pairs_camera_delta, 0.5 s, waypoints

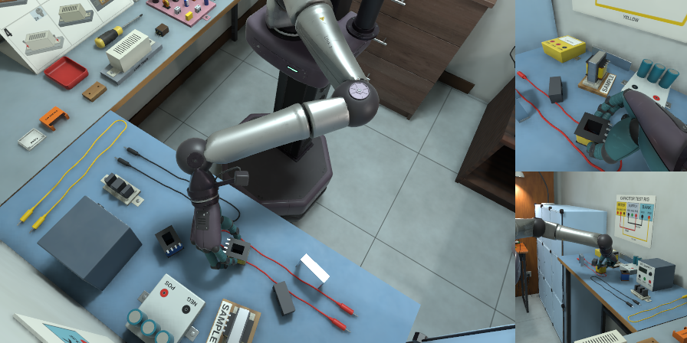R -57 177 812, 42 55 73, -26 84 -48, 42, tips 15 16 125, 24 71 126, 6 74 126, -10 40 66, -21 39 59. Camera 839, 6 -48 -87

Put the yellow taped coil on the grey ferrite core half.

position x=-12 y=-24 z=-25 rotation rx=-0.8 ry=+3.9 rz=+7.0 grip=-19 thumb thumb_x=+3 thumb_y=+24 thumb_z=-5 index index_x=-1 index_y=-13 index_z=-3 middle middle_x=-1 middle_y=-14 middle_z=-4 ring ring_x=+0 ring_y=+0 ring_z=-5 little little_x=+1 little_y=+0 little_z=-3
